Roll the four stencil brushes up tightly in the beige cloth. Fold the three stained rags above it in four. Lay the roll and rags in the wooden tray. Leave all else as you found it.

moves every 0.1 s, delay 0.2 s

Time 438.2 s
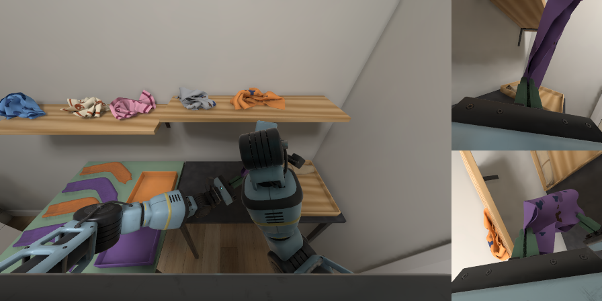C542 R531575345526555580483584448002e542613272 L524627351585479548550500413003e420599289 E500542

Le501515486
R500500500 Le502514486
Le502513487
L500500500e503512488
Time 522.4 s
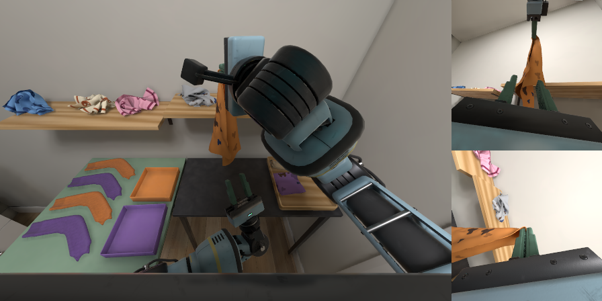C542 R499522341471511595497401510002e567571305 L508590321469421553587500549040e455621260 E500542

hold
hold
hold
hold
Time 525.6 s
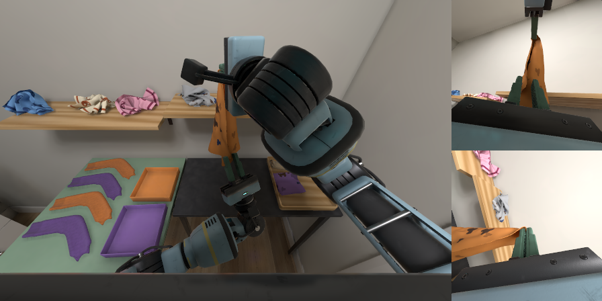C542 R499522341471511595497401510002e567571305 L504576330470421553587500549020e451619266 E500542

hold
L500500500500500500497
hold
L500500500500500500497
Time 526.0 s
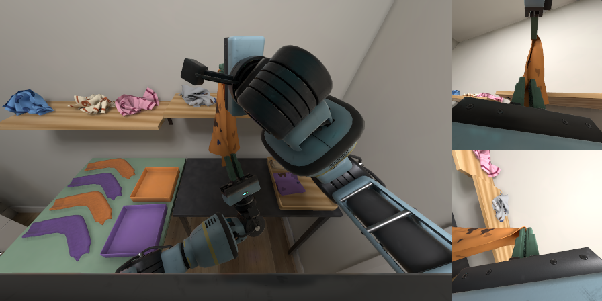C542 R499522341471511595497401510002e567571305 L504576330470421553587500549010e451619266 E500542

hold
hold
hold
hold
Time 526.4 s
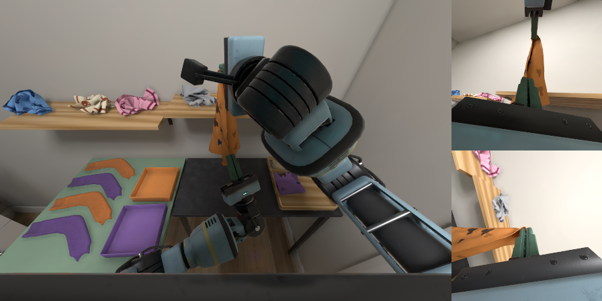C542 R499522341471511595497401510002e567571305 L504576330470421553587500549002e451619266 E500542

L500500500500500500505
hold
hold
hold
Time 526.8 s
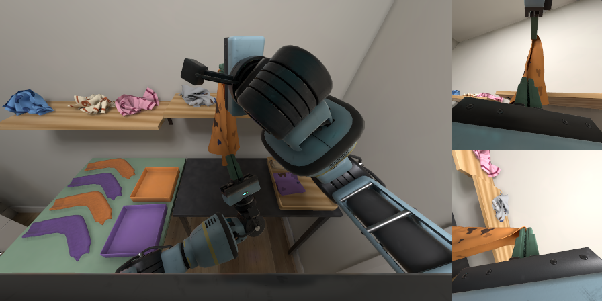C542 R499522341471511595497401510002e567571305 L504576330470421553587500549002e451619266 E500542

hold
hold
hold
hold
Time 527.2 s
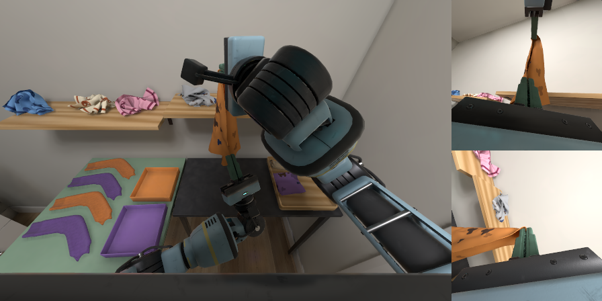C542 R499522341471511595497401510002e567571305 L504576330470421553587500549002e451619266 E500542

hold
hold
R501502501 L497501501497500501500
R503504502 L494502503493500501500
R505507503500499500500 L490504505489500502500
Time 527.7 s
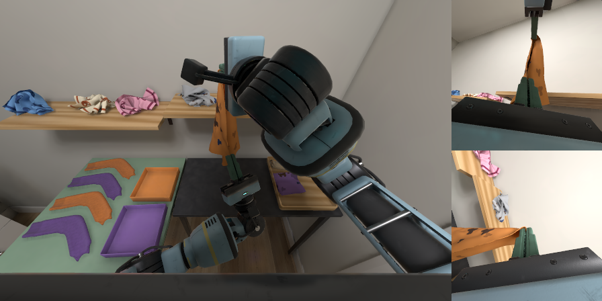C542 R499522341471511595497401510002e567571305 L504576330470421553587500549002e451619266 E500542

R506508503 L488505506486499502500
R507509504500498500500 L487505506485499502500
R507509504 L487505506485499502500
R507510504500498500500 L487506507485499503500
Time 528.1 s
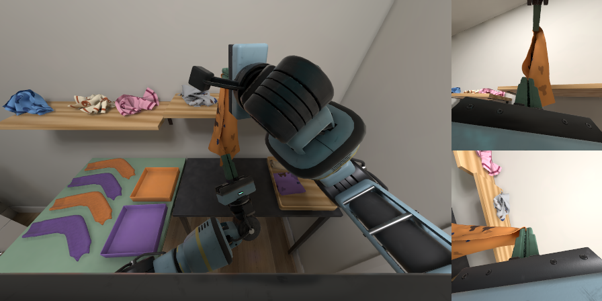C542 R501525342470511595497401510002e570574304 L500577332471430565587510549002e446622262 E500542

R506510504 L487506507485500503500
R507510504500499500500 L488506506485500503500
R507510503500499500500 L489506506486499504500
R506512503499498500500 L490505507487500507500
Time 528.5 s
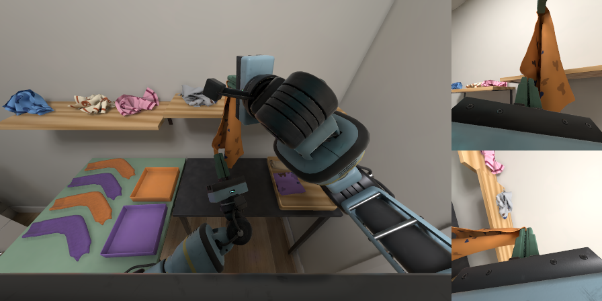C542 R504529344468511594497401510002e575578302 L494580335473445579586524546002e441625256 E500542

R506513504 L491505507488501509500
R506513504499499500500 L491505507488501509500
R506513503499498499500 L492505507488502509500
R506513503499498499500 L492505507488502510500
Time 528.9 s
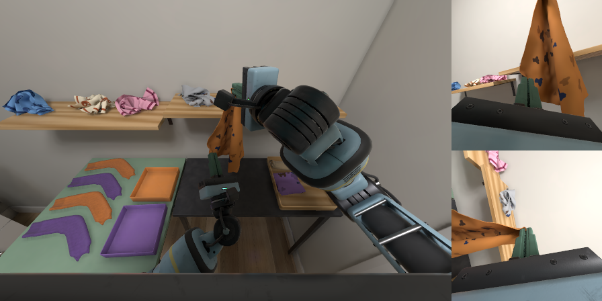C542 R507534346466512593496401511002e580583299 L490582338478460589582541539002e438627251 E500542

R506514504499499500500 L492505507488501510500
R506514504499499500500 L492505507488501509500
R506514503498499499500 L491505507488501509500
R506513503498499499500 L491505506488501509500
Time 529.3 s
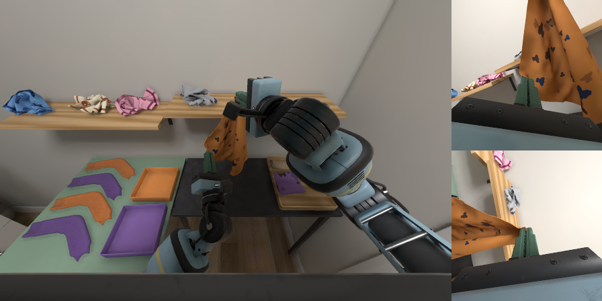C542 R509540347464514592495401513002e585586296 L486584341485473595576559528002e434627249 E500542

R506513503499498500500 L491505506488501510500
R506514504499498500500 L491505507488502510500
R506513503 L492505506488502509500e491496511
R505511503499499499500 L493504505490501507500
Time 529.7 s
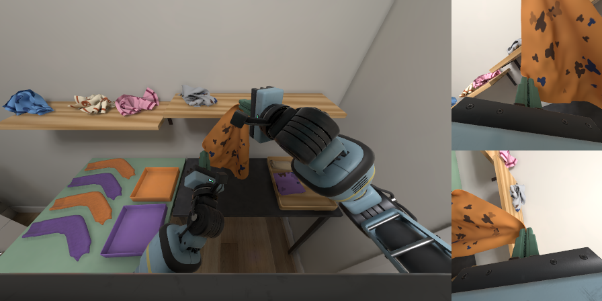C542 R512546349462516591494401515002e590589292 L482586344490489599567573515002e431627250 E500542

R503507502 L495503503493500506500
R502503501 L497501501496500503500
hold
L500501500500500500500
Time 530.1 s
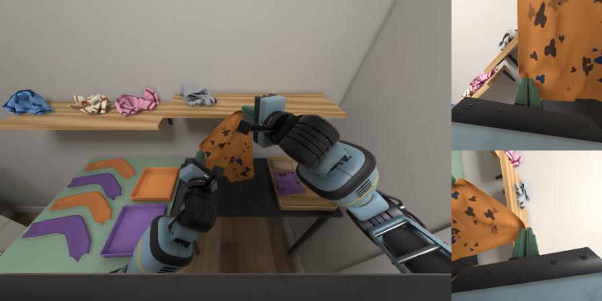C542 R514551350461518590493402516002e593592289 L479588346492503600557582502002e428625254 E500542

R500500500
hold
hold
hold
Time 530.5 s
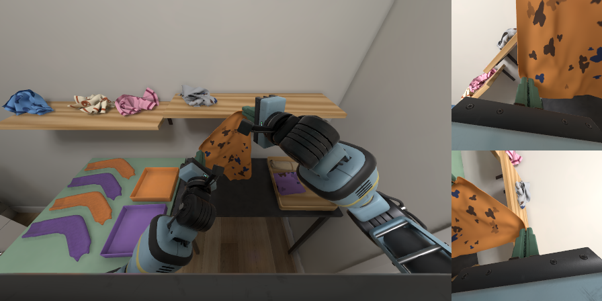C542 R514551350461518590493402516002e594592289 L479588346492504600557582501002e428625254 E500542

hold
hold
hold
hold
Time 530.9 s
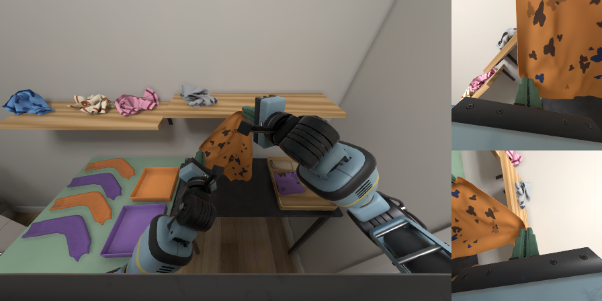C542 R514551350461518590493402516002e593592289 L479588346492504600557582501002e428625254 E500542

hold
hold
hold
hold
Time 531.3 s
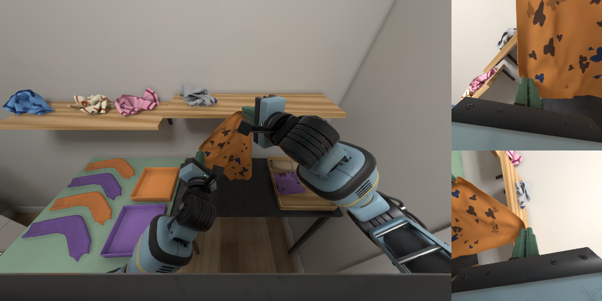C542 R514551350461518590493402516002e593592289 L479588346492504600557582501002e428625254 E500542

hold
hold
hold
hold
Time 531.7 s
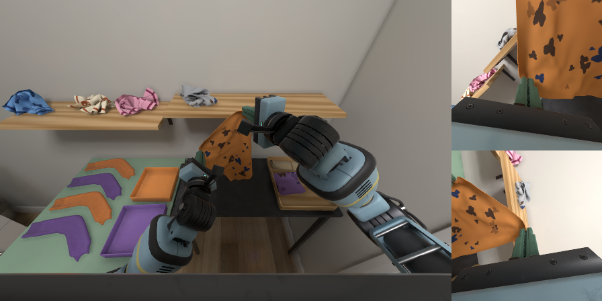C542 R514551350461518590493402516002e593592289 L479588346492504600557582501002e428625254 E500542

hold
hold
hold
hold
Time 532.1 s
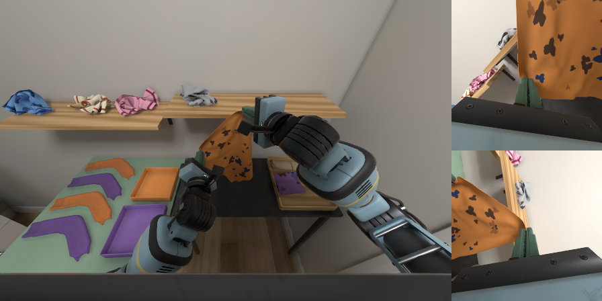C542 R514551350461518590493402516002e593592289 L479588346492504600557582501002e428625254 E500542

hold
hold
hold
hold
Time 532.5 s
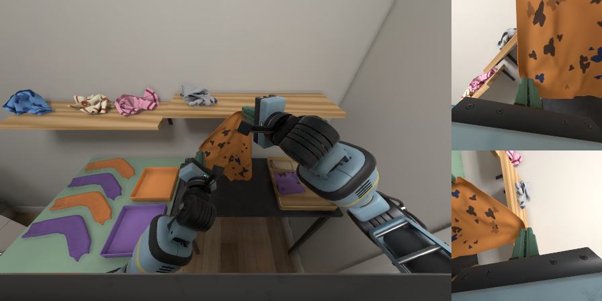C542 R514551350461518590493402516002e593592289 L479588346492504600557582501002e428625254 E500542

hold
hold
Re494506498
Re483517495
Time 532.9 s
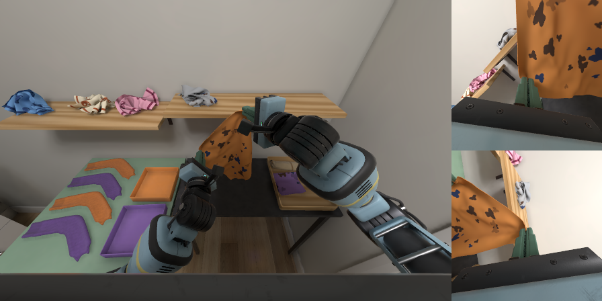C542 R514551350461518590493402516002e593592289 L479588346492504600557582501002e428625254 E500542

Re473524492
Re469525490
Re467523490
R500501500e465522489
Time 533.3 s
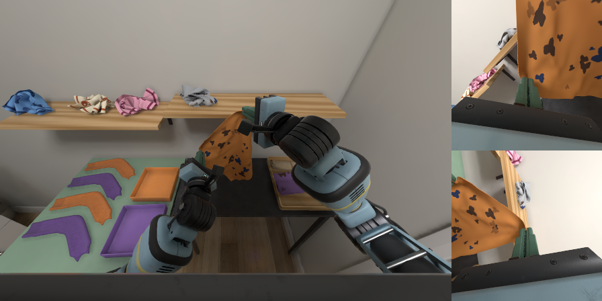C542 R514551350460518590493402516002e587598287 L479588346492504600557582501002e428625254 E500542

Re463520488
Re462516487
Re463513487
Re476508492
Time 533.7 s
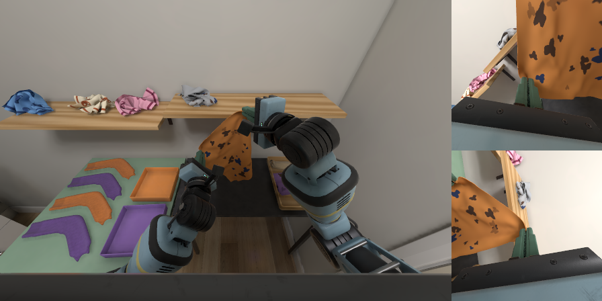C542 R514551350460518590493402516002e572607282 L479588346492504600557582501002e428625254 E500542

hold
hold
R500500500
hold
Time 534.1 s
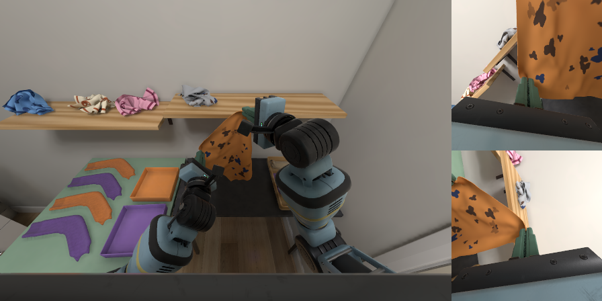C542 R514551350461518590493402516002e562611279 L479588346492504600557582501002e428625254 E500542

hold
hold
hold
hold
hold
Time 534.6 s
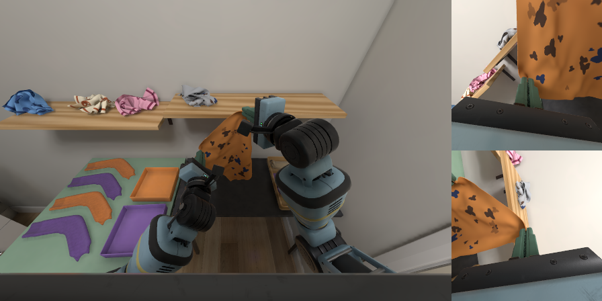C542 R514551350461518590493402516002e562611279 L479588346492504600557582501002e428625254 E500542

hold
R501504500499499500500 L498501501499502502500
R503509500 L497502503497504505500
R504515501499498499500 L496503504495507507500
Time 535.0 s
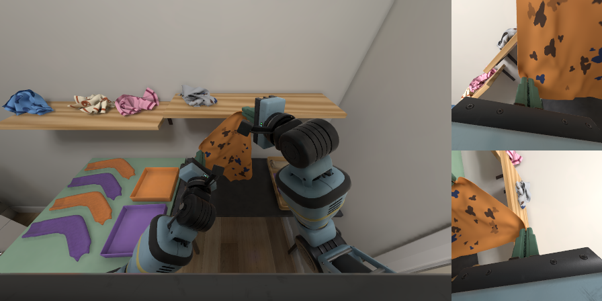C542 R514551350461518590493402516002e562611279 L479588346492504600557582501002e428625254 E500542

R505518501499497499500 L495504504494509508500
R506520501498497499500 L495505504494510509500
R506520501498497499500 L495505504494510510500
R506521501498497499500e510509486 L494505504494510510500
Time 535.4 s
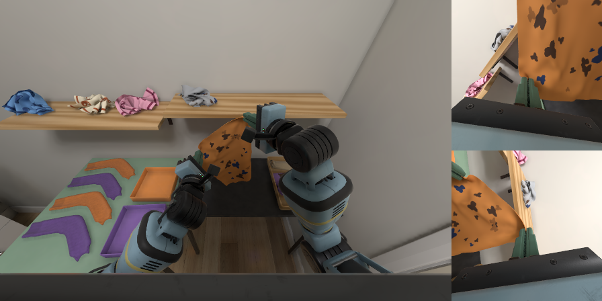C542 R516557350458520589492402518002e566614275 L478590347501509600549587491002e421623256 E500542

R506521501498497499500 L494506504494510510500
R506520500498498499500 L494505503494510509500
R506520500498498499500 L494505503493510509500
R506520501498497499500 L494505503493510510500
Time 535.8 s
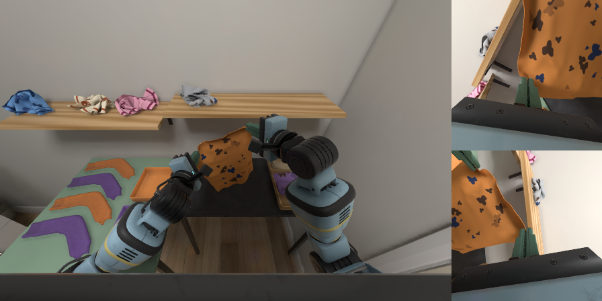C542 R518566351455523586489403520002e571617270 L475592349514519597533592477002e409618260 E500542

R506521501498497499500 L494506503494510510500
R506520500498497499500 L495506502494510509500
R505519499498497499500e510504488 L495505501494510508500
R504518496498495499500e511503488 L496503498498512507500
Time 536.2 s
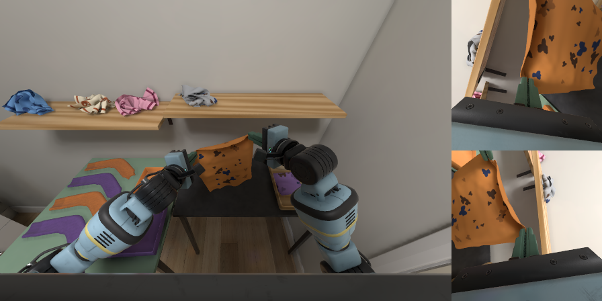C542 R521575351452526583487404523002e577620264 L473594350525531592515593465002e399610265 E500542

R503517494498494499500 L498503495501514505500
R503517492498494498500 L499504493502515503500
R503516492498493498500 L499503493502515503500
R503516492498493498500 L499503492502515503500
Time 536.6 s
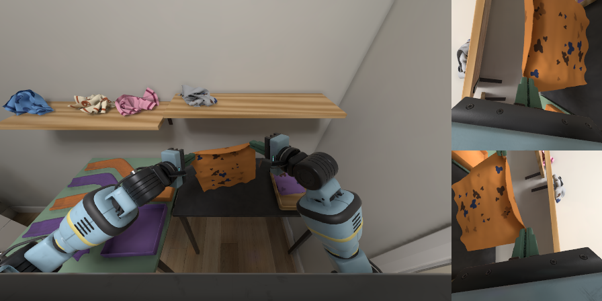C542 R523583349446529579484404525002e582621259 L472596350537537585498592461002e389603266 E500542

R504516492498493498500 L499503492502515503500
R503516492498494499500 L498503492501515503500
R503516492498494499500e511500490 L498503492501515503500
R503516492498493498500 L498503492502515503500
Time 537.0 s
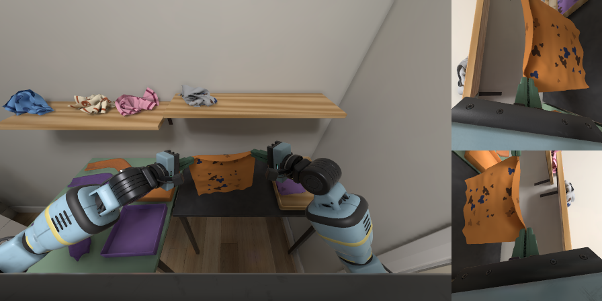C542 R524590346440533572478406525002e590620255 L471598346554536576486593466002e378594263 E500542

R503516492498493498500 L498503492502514503500
R503513494498495499500 L498503493502512503500
R502509495499496499500 L499502495501508502500
R501505498 L499501497500504501500
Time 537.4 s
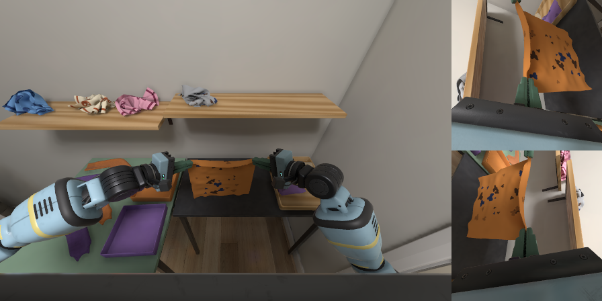C542 R525597342434537565474407526002e595620251 L471599343567537564475593473002e371583262 E500542

R500502499
hold
hold
hold
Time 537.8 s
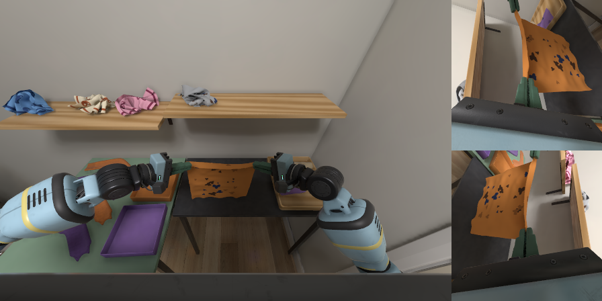C542 R526600341432538562472407526002e597619250 L470600341571538559471593476002e369579262 E500542

hold
hold
hold
hold
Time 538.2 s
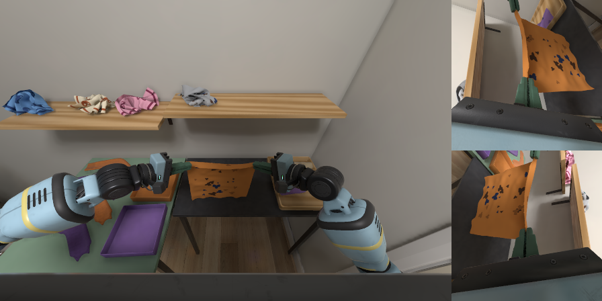C542 R526600341432538562472407526002e597619250 L470600341571538559471593476002e369579262 E500542

hold
hold
Le502507498
Le505516495
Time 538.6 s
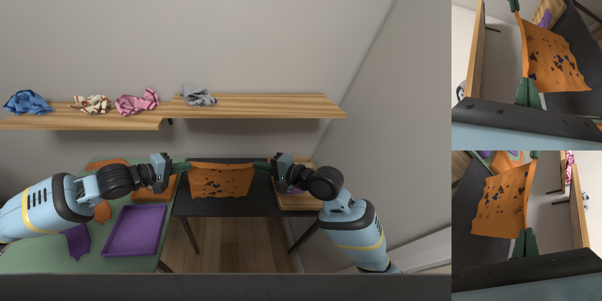C542 R526600341432538562472407526002e597619250 L470600341571538559471593476002e369579262 E500542

L501500500e507521493
Le509522492
Le511524492
L500501500e512525491
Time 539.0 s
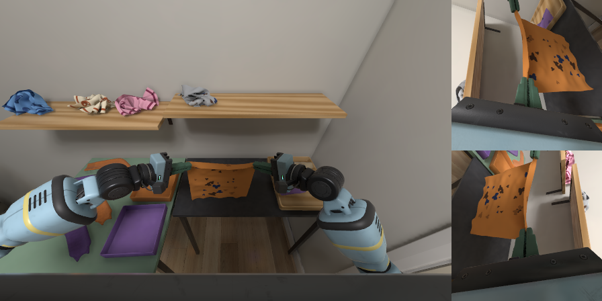C542 R526600341432538562472407525002e597619250 L470599341571538559471593476002e371586260 E500542

Le514526491
L501499500e517527491
Le520528492
Le522528491
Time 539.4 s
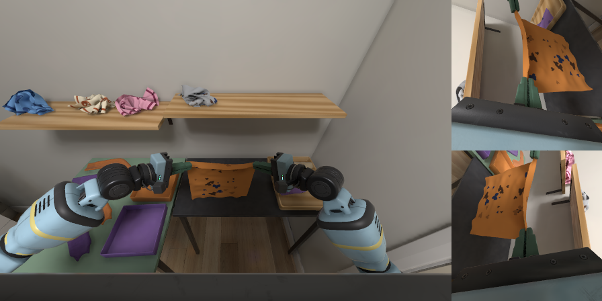C542 R526600341432538562472407526002e597619250 L470600341571538559471593476002e376595257 E500542

L501501500500501500500e525528491
L500500500e520521494
hold
hold
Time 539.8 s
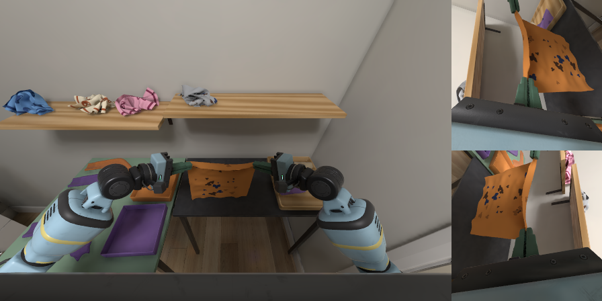C542 R526600341432538562472407525002e597619250 L470600341572538559471593476002e387609253 E500542

hold
hold
hold
hold
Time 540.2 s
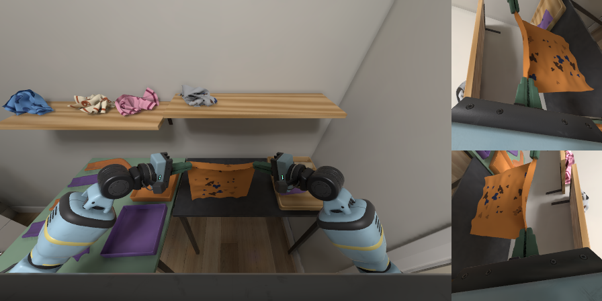C542 R526600341432538562472407526002e597619250 L470600341572538559471593476002e387609252 E500542

hold
Re491505498
Re480510496
Re475511495
R499500500e474510496
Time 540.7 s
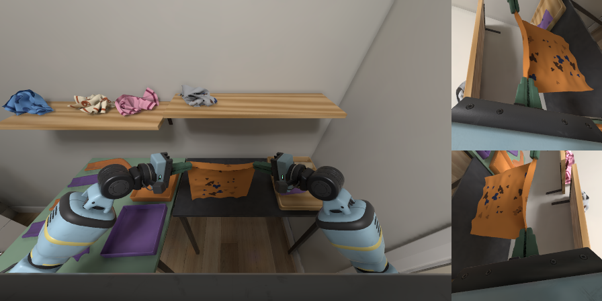C542 R526600341431538562472407526002e596620250 L470600341572538559471593476002e387609252 E500542

Re480507497
hold
hold
hold
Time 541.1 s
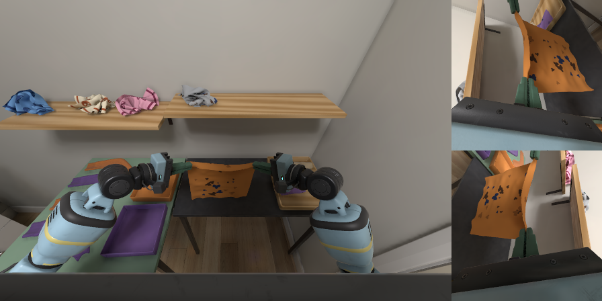C542 R525600341432538562472407526002e586624248 L470600341572538559471593476002e387609253 E500542

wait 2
R500501495500499500500 L500501495
R500502489500498500500 L500502489500502500500
R501503483500497500500 L500504482500503500500
R501505478500496500500 L500505477500504500500
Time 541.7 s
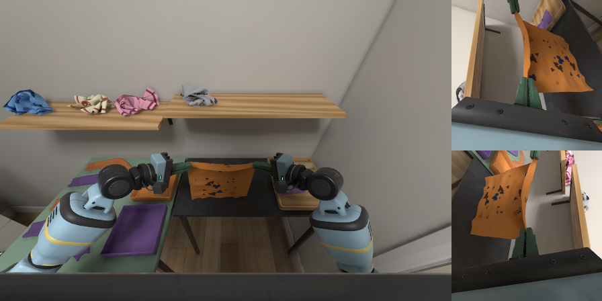C542 R525600340431538562472407525002e587624246 L470600340572538558471593476002e386609251 E500542

R500505476500496500500e506503480 L500505476500504500500
R500506476500496500500 L500504476500505500500
R500506477500495500500 L500505477500505500500
R500507478500496500500 L500507479500504500500e492496483
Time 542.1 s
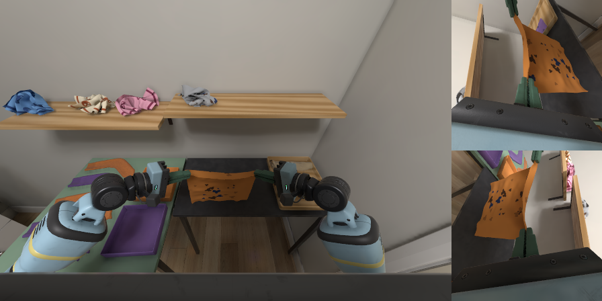C542 R526602330428538558471407524002e590625238 L470602330575538554469593478002e381607244 E500542

R500511482499497500500 L500512482500503500500e495499484
R500516488499498499500 L499516487500502501500e496500487
R500520493499498498500 L500520492499501502500e499501490
R500521496 L500521496e501502492
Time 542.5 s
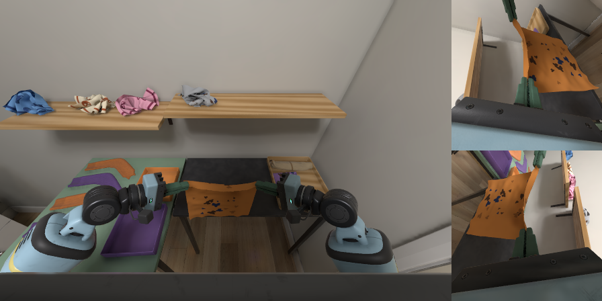C542 R526605322425538554470407522002e592625232 L470605323578538551468593480002e379606238 E500542

R501522500499499498500 L500522500499500501500e503503495
R500521504498500498500 L500521504498499502500
R500514511499501499500 L500514511
R500513517499502499500 L499512517499498501500
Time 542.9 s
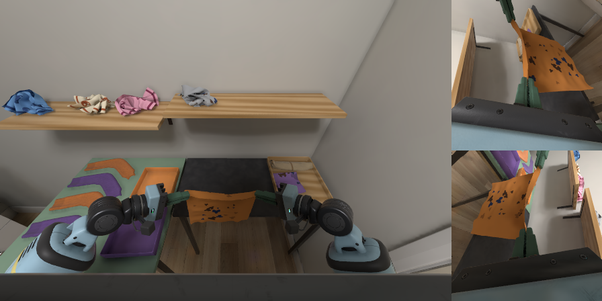C542 R526615320425541552467409523002e593625227 L470615320577540549466592478002e379607235 E500542

R501511520499503498500e490503512 L499510520499497502500
R501511520499503498500 L500512520499497502500
R500513519498503498500 L500514520499497502500
R500515519498503498500 L500515520499497502500
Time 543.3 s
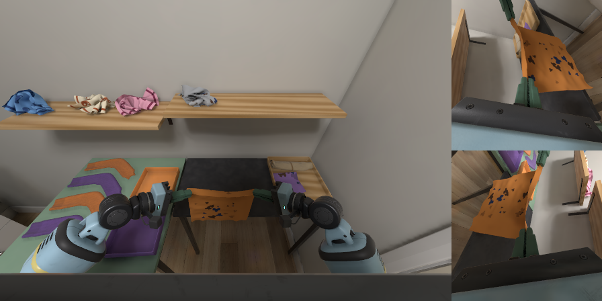C542 R526620327427543553466410525002e591626230 L470620327575543551465590476002e382609238 E500542

R500516519499503498500 L500515519498497503500
R501516518499503497500 L499515518498497503500
R501516518498503497500 L499516518498497502500
R500516518498503498500e490501511 L500516518499497502500e514507509
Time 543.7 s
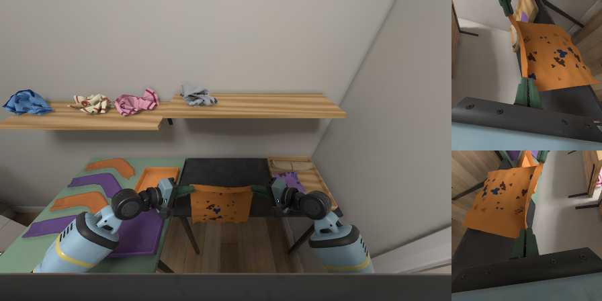C542 R526626335430546555464411529002e588626235 L470626335571546553463589473002e387612243 E500542

R500516518498503498500e489501511 L500516518499497502500
R501516518498503498500e492500512 L499516518498497503500
R501516518498502498500e493499513 L499516517498497503500
R501517517498502497500 L500516518498497502500
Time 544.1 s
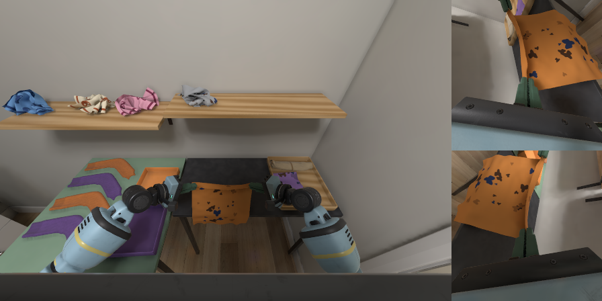C542 R526634343434550557463413533002e585626241 L470633343568549555462587469002e392614248 E500542

R500516517498502497500 L500517518498497502500
R500516517498502498500 L499516517498498502500
R501516517498502498500 L499516517498498503500
R501516517498502498500 L500516517498497503500
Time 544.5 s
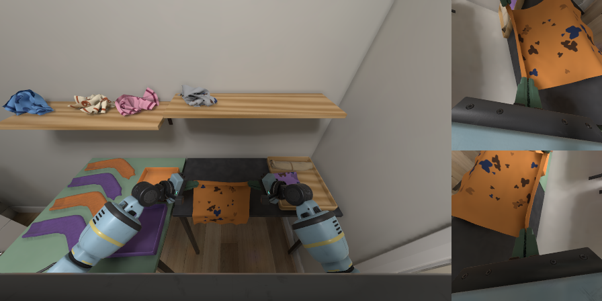C542 R526641351438554557460416537002e582626247 L470641351564553556460585465002e397615253 E500542

R501513514498502498500 L500513514
R500509510 L499509510499498501500
R500505504500501499500 L499504505
hold
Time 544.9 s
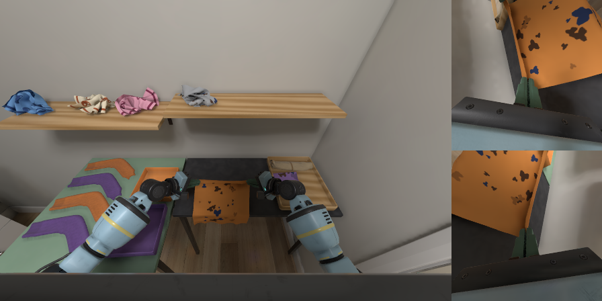C542 R526647358441557557459418540002e579624252 L470647358560557556459582461002e402616258 E500542

hold
hold
hold
hold
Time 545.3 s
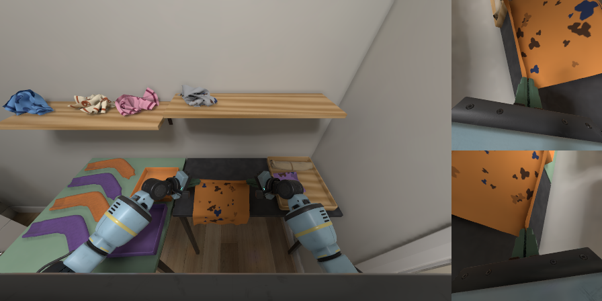C542 R526648359442557557459418540002e579624253 L470648360559557557459582461002e403616259 E500542

R500501503 L500501502
R500502506499500500500 L499502505
R500502508499501499500 L499503508499500501500
R500503510 L500503510
